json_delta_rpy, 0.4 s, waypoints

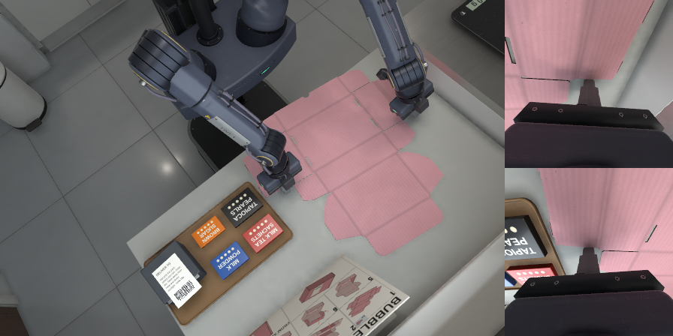R 524 -141 14, 18 0 -98, 0 100 0, 0. L 586 288 15, 17 27 -95, -2 96 26, 0. Base. Camera 821 -305 1051, -37 12 -92, 61 78 -14

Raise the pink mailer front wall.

{"right": {"position": {"x": -43.7, "y": 13.9, "z": -0.1}, "rotation": {"roll": 0.1, "pitch": 0.7, "yaw": 0.1}}, "left": {"position": {"x": -54.4, "y": 14.2, "z": 0.3}, "rotation": {"roll": 0.1, "pitch": 0.3, "yaw": 0.1}, "grip": 0.01}, "base": {"forward": -0.2, "left": -0.2, "turn_left": 0.0}}
